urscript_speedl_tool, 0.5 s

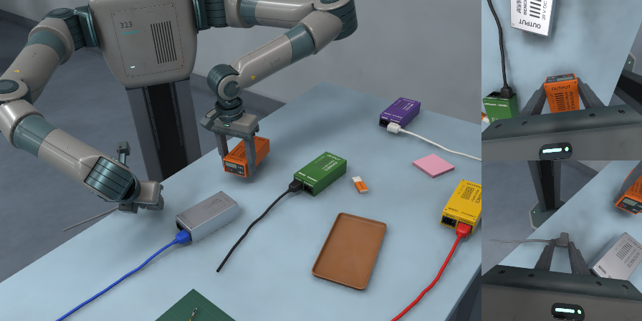R -282 705 865, 6 78 63, 99 5 -16, 35. L -62 701 999, 4 100 8, -86 0 50, 70. Base. Camera 748, -5 56 82, 100 8 0

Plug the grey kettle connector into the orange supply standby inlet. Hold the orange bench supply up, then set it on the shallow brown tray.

speedl(in_tool([0.103, -0.009, -0.126, -0.01, 0.01, 0.00]), a=5) # right
rq_move(205) # right
speedl(in_tool([0.012, -0.050, -0.134, -0.06, 0.00, -0.75]), a=5) # left
rq_move(136) # left
set_base([0.000, 0.000, 0.000])
